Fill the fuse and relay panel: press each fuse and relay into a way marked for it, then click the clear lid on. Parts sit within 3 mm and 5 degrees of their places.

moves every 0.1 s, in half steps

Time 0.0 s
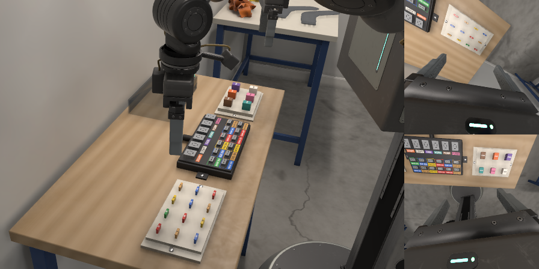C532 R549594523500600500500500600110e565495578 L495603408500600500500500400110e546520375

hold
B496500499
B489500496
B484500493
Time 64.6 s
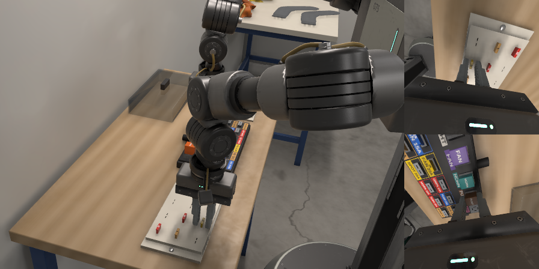C532 R513649503500600500404500528025e531552554 L510656407500600500404500528011e542556365

hold
hold
R500498500 L500498502
R500486500 L500486502
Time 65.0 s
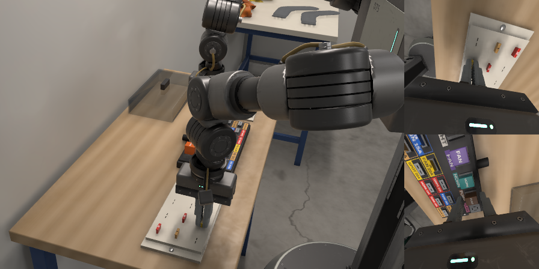C532 R513648503500600500404500528038e531551554 L510656407500600500404500528004e542556365

R502472502 L501472504
R510472511 L506460515
R520482523 L511456533
R529494536 L516458554
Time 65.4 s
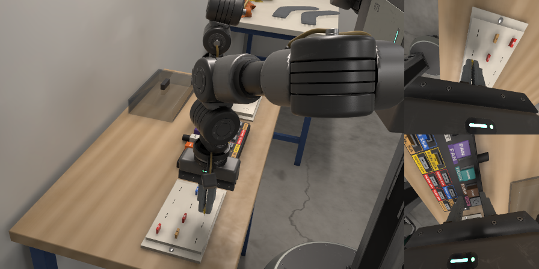C532 R516644506500600500404500528038e532548557 L511648411499600500404499528004e543551366

R535498547 L518466570e482474541
R543500556 L524478583e474480558
R547500562 L528486595
R552500563 L528494599
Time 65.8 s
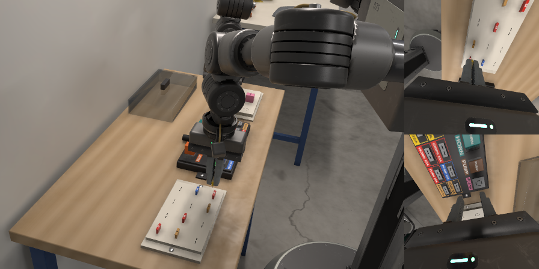C532 R524644517500600500404500528038e534547569 L516644429500600500404500528004e538547377

R552500565 L529498601
R552500565 L528502599
R552502565 L530500599e478498582
R552500565 L530500599e480498588
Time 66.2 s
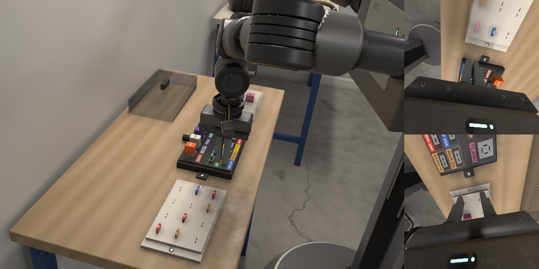C532 R533644529500600500404500528038e539547583 L521644446500600500404500528004e532548393

R552500565 L528500599e485498589
R550500566 L528504597
R550502564 L528510595
R542506553 L524512581
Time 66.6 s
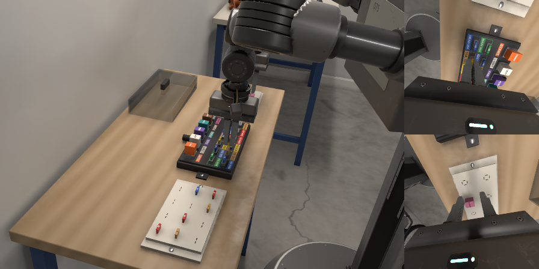C532 R544644544500600500404500528038e546548597 L527645469500600500404500528004e529549412

R534514542e526508541 L519514564
R524518529 L513516545
R515516518 L508516529
R507512509 L504510514
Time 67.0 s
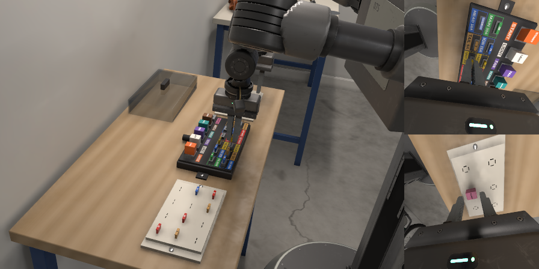C532 R549647550500600500404500528038e550550603 L529648478500600500404500528004e528552422

R502506502
hold
L500500498
hold
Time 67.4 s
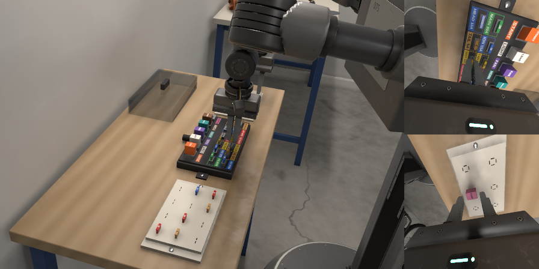C532 R549648550500600500404500528038e550551603 L529648478500600500404500528004e528553423

hold
hold
L500506500
L498510498
L498514498
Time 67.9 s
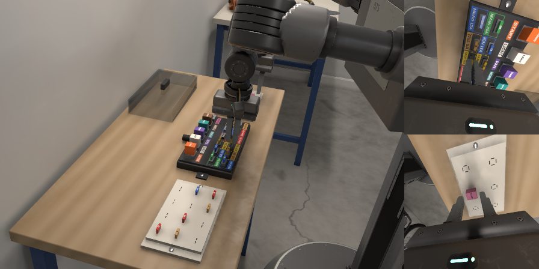C532 R549648550500600500404500528038e550551603 L529649478500600500404500528004e528554423

L500512498
L500514500
L500516500
L500520500
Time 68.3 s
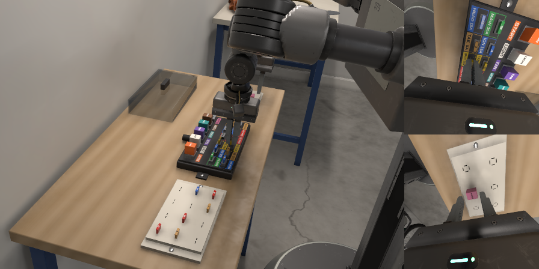C532 R549648550500600500404500528038e550551603 L529651478499600500404499528004e528555423

L500524500
L500528500
L500532500
hold
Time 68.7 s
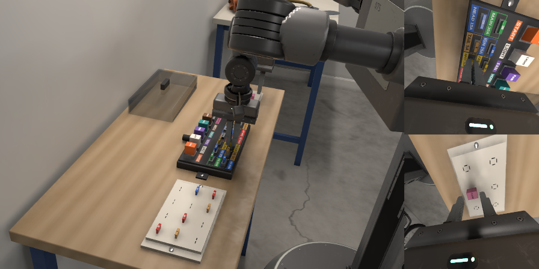C532 R549648550500600500404500528038e550551603 L529652478499600500404499528004e528556423

hold
hold
R496514503 L500522498
R496524503 L500516498
R496528501 L500510498
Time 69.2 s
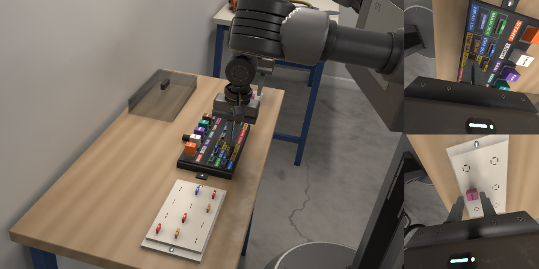C532 R549650550500600500404500528038e550553603 L529652478499600500404499528004e528556423

R496524501 L500506498
R500518500 L498502498
R500510500 L498500500
hold
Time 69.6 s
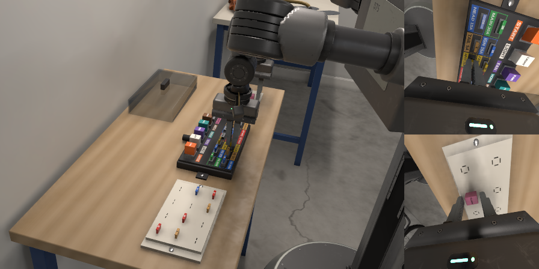C532 R549654550500600500404500528038e549556603 L529652478500600500404500528004e528556423

hold
hold
R500500500500500500462 L500498498500500500512
hold
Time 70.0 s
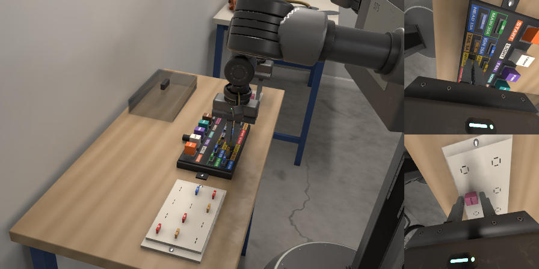C532 R549654550500600500404500528029e549556603 L529652477500600500404500528011e528556423

hold
L500500500
hold
hold
R500490500 L500494500
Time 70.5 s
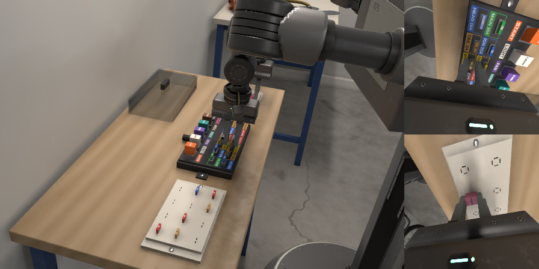C532 R549654550500600500404500528025e549556603 L529652477500600500404500528016e528556423

R500474500 L500484500
R495458493 L499472490
R485452482 L495466477e503468475
R471456466 L490470459
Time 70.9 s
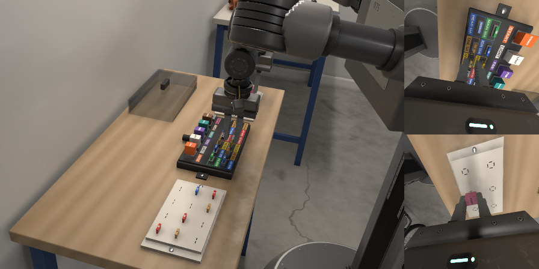C532 R547646548500600500404500528025e550550602 L528646475500600500404500528016e528552420

R459464453 L483478442
R447476443e468474444 L479488426
R440488434e462484435 L476494415
R435494429e461492429 L475500409
